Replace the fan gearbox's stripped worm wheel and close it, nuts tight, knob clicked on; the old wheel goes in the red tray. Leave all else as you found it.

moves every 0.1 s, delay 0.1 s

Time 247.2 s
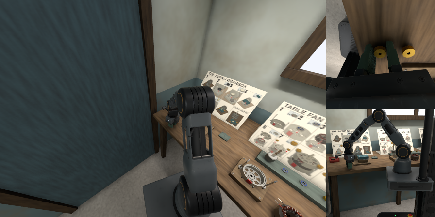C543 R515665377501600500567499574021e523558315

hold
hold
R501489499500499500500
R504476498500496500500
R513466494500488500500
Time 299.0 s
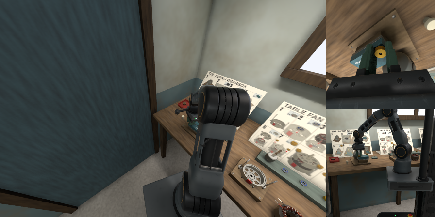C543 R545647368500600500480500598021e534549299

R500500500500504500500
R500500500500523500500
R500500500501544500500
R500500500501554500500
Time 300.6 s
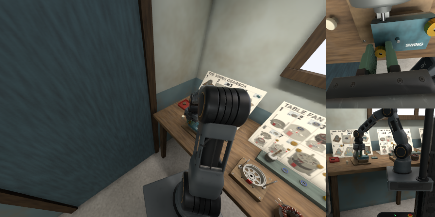C543 R545647368500600501559500419021e534549299

R500500500500557500500
R500500500500557500500
R500500500500557500500
R500500500500558500500
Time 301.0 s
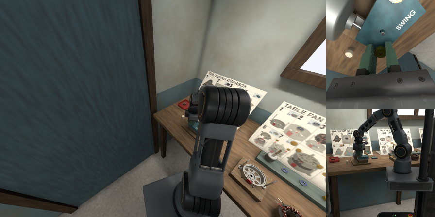C543 R545647368500600501480501402021e534549299

R500500500500557500500
R500500500500557500500
R500500501500554500511
R500500501500536500500
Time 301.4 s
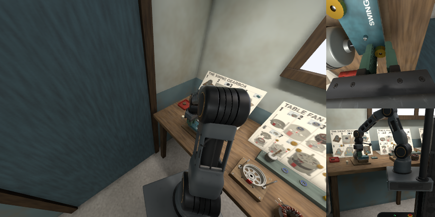C543 R545647368500600500421500439020e534549299

hold
hold
hold
hold
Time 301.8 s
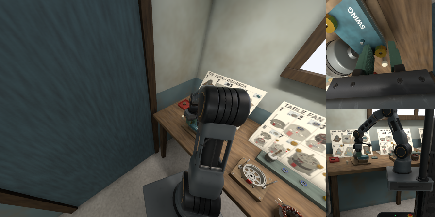C543 R545647368500600501406500466031e534549299

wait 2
R500488500
R499477501500496499506
R498473507502482498500
R497479514504467497500
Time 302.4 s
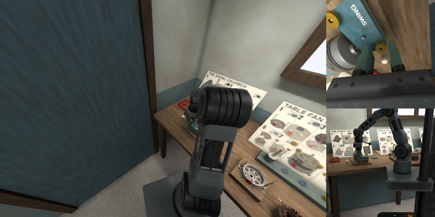C543 R545642369501600501406501465031e534548297

R496489518505457496500
R495499519505452495500
R495507521504450493500
R495510521504450492500
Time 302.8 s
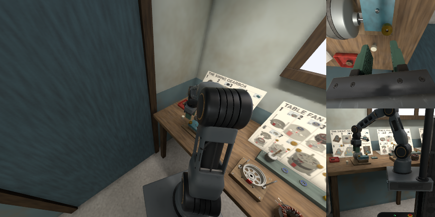C543 R543637374504600507434508425037e533548297

R495513520504451490500
R495514520504451489500
R496516521503451488500
R496517521502451487500
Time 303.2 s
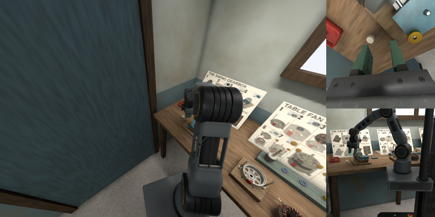C543 R541642384509598519512518402037e532551302

R495517520501451486500
R495517519501452485500
R496516517501459486500
R497514514500468488500
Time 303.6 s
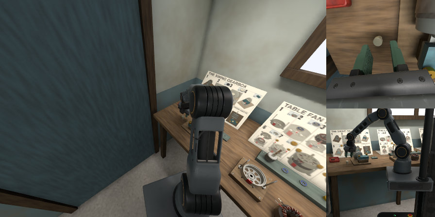C543 R539649393512595528576509436037e531554309

R498508508500481493500
hold
hold
hold
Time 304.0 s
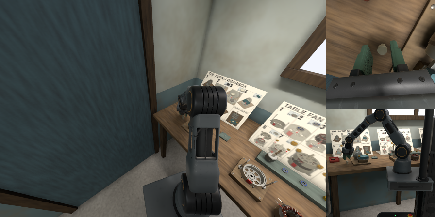C543 R538653397513594532593500463037e530557313

R500507500
R501514500
R501518500
R500515500
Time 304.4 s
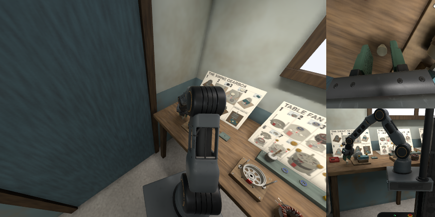C543 R538656397513594532593500462037e530558314

R500509500
R500503500
hold
R500500500500500500463
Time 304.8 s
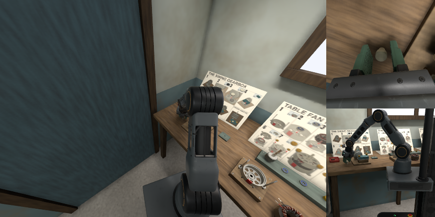C543 R538660397513594532593500462037e530559316

hold
hold
hold
hold
hold
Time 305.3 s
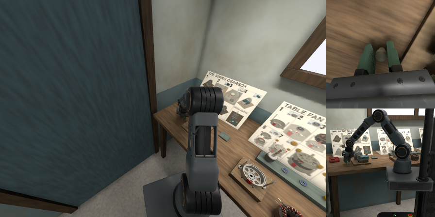C543 R538660397513594532593500462021e531559316

hold
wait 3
R500487499
R502474497
R507463487
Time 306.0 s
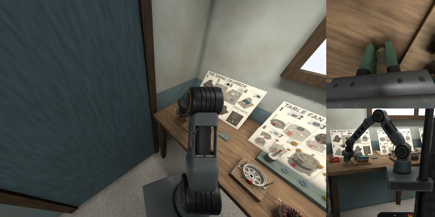C543 R538659397513594532593500462020e530558315

R512459477
R517461466
R521469459
R524478456
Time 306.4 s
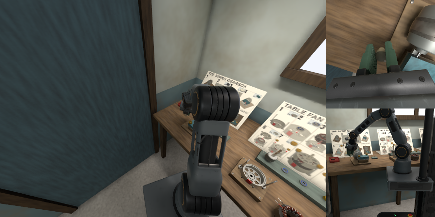C543 R543642388513594533593500462020e532550301

R524485456
R519494464
R513502474
R507504487
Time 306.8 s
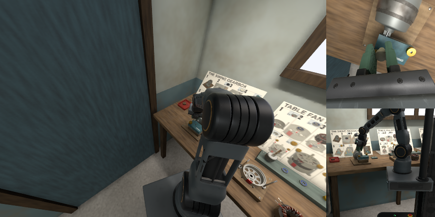C543 R552635371513594533593500462020e532544284

hold
hold
hold
R500506500
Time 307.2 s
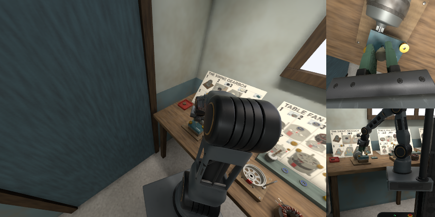C543 R554636367513594532593500462020e532544281

R500511500
R501513500
R500512499
R500511499
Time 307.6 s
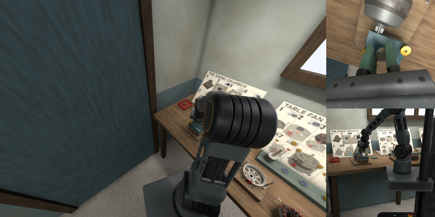C543 R554641367513594532593500462020e533544284

R500510500
R500509500
R500513500
hold
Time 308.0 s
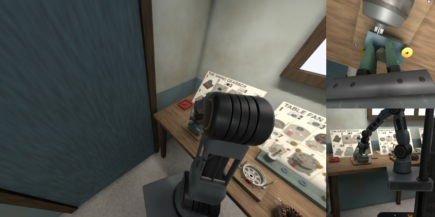C542 R554643367514593533593500462020e533545286

hold
R500509500
R500505500
R500501500
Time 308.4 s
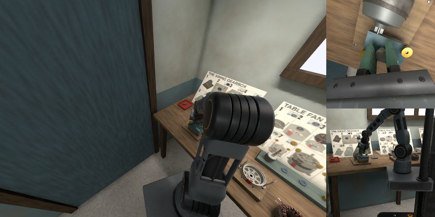C543 R554643367514593533593500462020e533545285

R500498500
R500497500
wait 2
R500497500500500500514
hold
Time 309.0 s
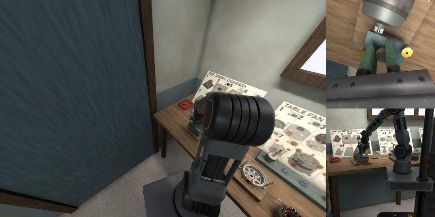C543 R554642367513594532593500462020e533545285

hold
hold
hold
hold
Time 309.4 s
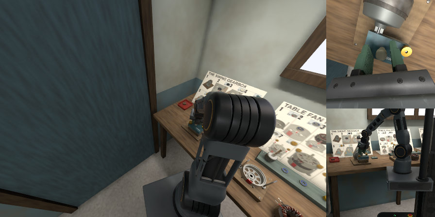C543 R554642367513594532593500462034e533545284

R500496500
R500488500
R498479499500501500540
R495474496500503500540
R488471490499506500540
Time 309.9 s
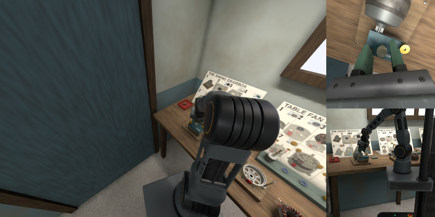C543 R554637367514594532592500462034e532544281

R480470484499510501540
R475472480499513501540
R473476478499514500540
R477481481499512500540
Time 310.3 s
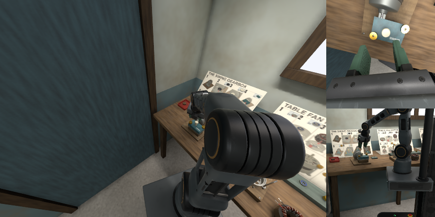C543 R547624361517594530586500450050e530543269

R482487486499509500535
R489493492499505500500
R495498496500502500500
hold
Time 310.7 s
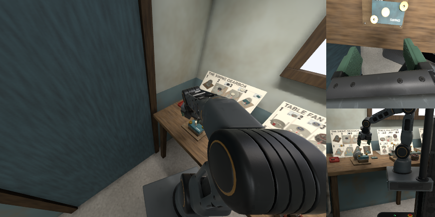C543 R539618355521594526579499439082e530543262

hold
hold
hold
hold
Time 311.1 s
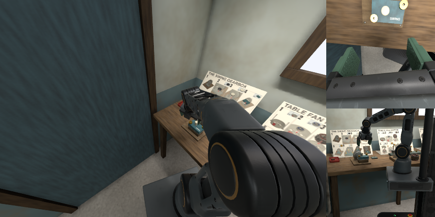C543 R539618354521594526579500438094e530543261

hold
hold
hold
hold
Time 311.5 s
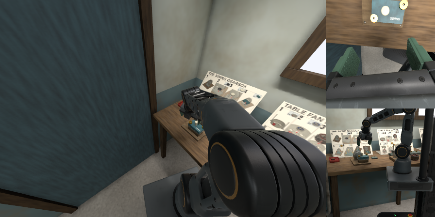C543 R539618354521594526579500438094e530543261

done
